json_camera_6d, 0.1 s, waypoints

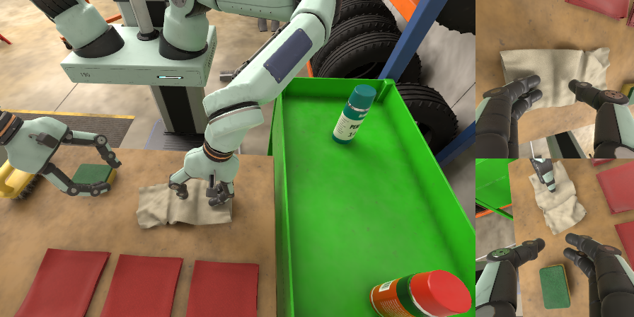R -314 35 540, 54 46 70, -31 89 -34, 36, tips 0 -30 177, 15 29 178, -15 28 178. L -97 90 574, -32 60 74, -94 -12 -31, 50, tips 0 37 177, 15 -35 178, -15 -35 178. Camera 1345, -2 -60 -80
{"right": {"position": [-0.314, 0.035, 0.540], "rotation": [0.780, 0.035, -0.624, -0.314, 0.886, -0.342], "gripper": 0.036, "thumb": [0.000, -0.030, 0.177], "index": [0.015, 0.029, 0.178], "middle": [-0.015, 0.028, 0.178]}, "left": {"position": [-0.097, 0.090, 0.574], "rotation": [0.097, 0.794, -0.600, -0.941, -0.122, -0.315], "gripper": 0.050, "thumb": [0.000, 0.037, 0.177], "index": [0.015, -0.035, 0.178], "middle": [-0.015, -0.035, 0.178]}}

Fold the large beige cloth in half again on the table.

{"right": {"position": [-0.314, 0.036, 0.540], "rotation": [0.781, 0.031, -0.623, -0.309, 0.887, -0.344], "gripper": 0.036, "thumb": [0.000, -0.030, 0.178], "index": [0.015, 0.028, 0.178], "middle": [-0.015, 0.028, 0.178]}, "left": {"position": [-0.098, 0.091, 0.575], "rotation": [0.098, 0.791, -0.604, -0.945, -0.116, -0.306], "gripper": 0.051, "thumb": [0.000, 0.037, 0.177], "index": [0.015, -0.037, 0.179], "middle": [-0.015, -0.037, 0.178]}}
